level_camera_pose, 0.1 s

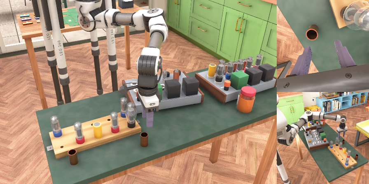R 26 626 785, 0 100 0, -26 0 96, 48. Base. Camera 729, -1 54 84, 100 1 0
R506657446500600500474500596048 B500500500

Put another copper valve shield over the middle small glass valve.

R504662440500600500474500597048
